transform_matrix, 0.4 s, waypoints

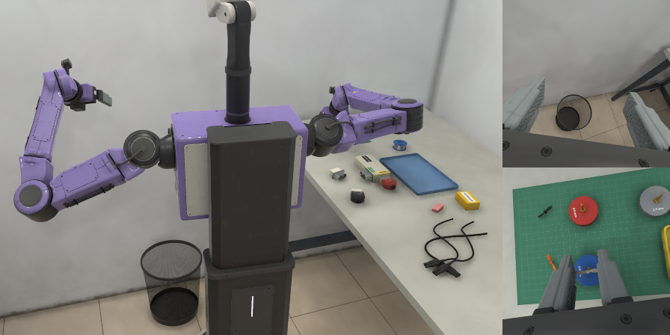R 556 -456 59, 51 8 -86, 16 -99 0, 28. L 429 386 275, 73 -36 -58, -32 -93 17, 94. Base. Camera -1156 251 906, 85 -20 -49, -22 -97 2
right matrix: 0.846 0.156 0.510 0.556 0.134 -0.988 0.080 -0.456 0.516 0.001 -0.857 0.059; gripper: 0.028
left matrix: 0.605 -0.323 0.728 0.429 -0.061 -0.930 -0.362 0.386 0.794 0.174 -0.583 0.275; gripper: 0.094
base: 0.000 0.000 0.000

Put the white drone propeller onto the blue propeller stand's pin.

right matrix: 0.846 0.156 0.510 0.555 0.134 -0.988 0.080 -0.456 0.516 0.001 -0.857 0.055; gripper: 0.025
